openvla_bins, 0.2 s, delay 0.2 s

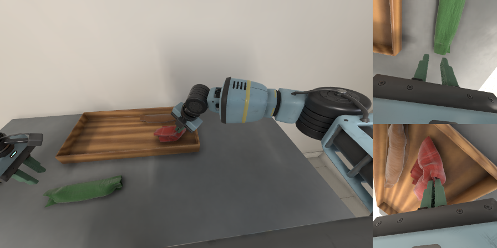R -32 22 607, -33 48 81, 73 68 -10, 3. L -447 152 416, 0 71 70, 11 70 -71, 26. Base. Head -7 45. Camera 512, 0 -71 -70

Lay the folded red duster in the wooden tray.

138 138 128 123 133 123 10 128 128 128 128 128 128 60 128 128 128 128 128
